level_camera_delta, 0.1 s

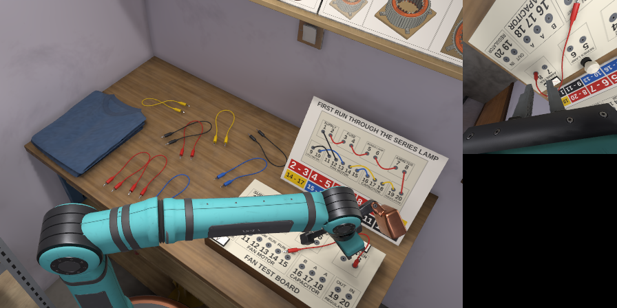R 282 982 546, 27 95 14, -44 -1 90, 25. Camera 1153, 0 75 66, 100 1 0

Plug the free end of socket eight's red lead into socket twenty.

R471499512490508521500
